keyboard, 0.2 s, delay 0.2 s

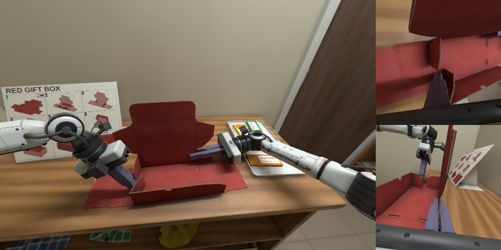R 19 406 378, -98 17 -14, -14 0 99, 2. L -171 420 254, 40 92 0, 91 -39 12, 0. Base. Camera 452, 0 57 82, 100 0 0

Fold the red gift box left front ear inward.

R> x2 L> d13 s9 k1 j1
